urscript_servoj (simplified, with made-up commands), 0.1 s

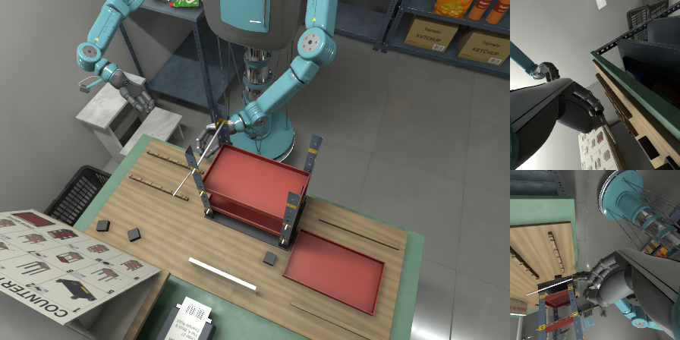R joints 64 26 -57 41 -64 77 -37, 604 -145 1024, 49 86 -15, -64 24 -73, 16, tips 15 31 124, 24 62 125, 7 62 125. L joints 66 20 -117 60 95 32 -89, 623 68 913, 96 -7 -27, 7 100 -3, 7, tips 16 -36 124, 24 -58 126, 6 -56 125. Torso joints 416. Base. Camera 1089 460 1785, -46 -21 -86, -39 92 -1
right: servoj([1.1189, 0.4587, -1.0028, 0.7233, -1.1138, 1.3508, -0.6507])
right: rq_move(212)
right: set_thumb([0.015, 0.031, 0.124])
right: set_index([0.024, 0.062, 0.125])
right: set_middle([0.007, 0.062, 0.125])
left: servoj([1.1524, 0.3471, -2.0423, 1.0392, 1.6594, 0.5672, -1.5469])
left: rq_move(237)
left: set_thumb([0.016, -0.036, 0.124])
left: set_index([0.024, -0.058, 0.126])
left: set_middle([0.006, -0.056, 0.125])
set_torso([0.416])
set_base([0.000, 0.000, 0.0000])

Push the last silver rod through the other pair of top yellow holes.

right: servoj([1.1182, 0.4600, -1.0030, 0.7268, -1.1141, 1.3495, -0.6489])
right: rq_move(211)
right: set_thumb([0.016, 0.031, 0.124])
right: set_index([0.024, 0.061, 0.125])
left: servoj([1.1846, 0.4771, -2.0759, 1.2275, 1.6146, 0.6598, -1.5333])
left: rq_move(255)
left: set_thumb([0.019, -0.053, 0.118])
left: set_index([0.022, -0.047, 0.122])
left: set_middle([0.005, -0.050, 0.121])
